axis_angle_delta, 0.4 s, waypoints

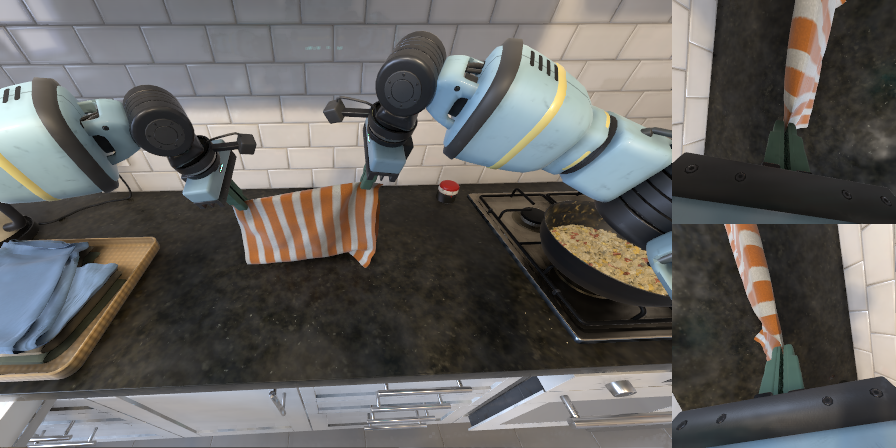R 553 -59 1154, 35 15 -93, 94 1 35, 2. L 552 197 1103, 35 -19 -92, -93 -1 -36, 3. Base. Head 0 42. Camera 142 0 1411, 74 0 -67, 0 -100 0

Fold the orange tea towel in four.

right position: 0.0 0.0 0.0; rotation: 0.01 0.57 0.82 0.4; gripper: 0.0
left position: 0.0 0.0 0.1; rotation: 0.27 0.08 0.96 0.2; gripper: 0.0
base: 0.0 0.0 0.0
